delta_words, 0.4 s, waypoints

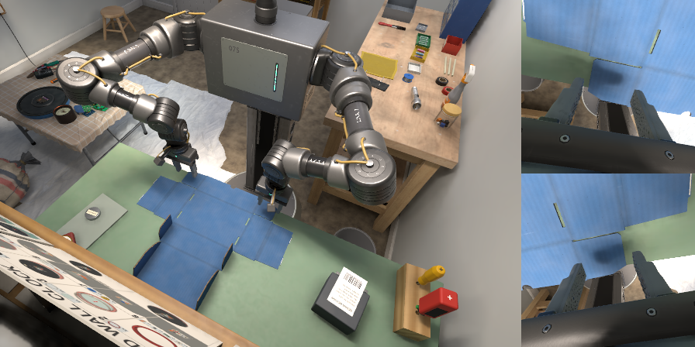R -231 867 666, 6 100 -2, -91 7 41, 60. L 76 866 526, -7 100 3, -91 -7 41, 60. Base. Camera 922, 4 79 61, 100 -5 0

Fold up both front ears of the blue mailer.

R right 5 down 41 near 1 tipaway 0 L left 3 down 41 away 1 tipnear 1 B500500500
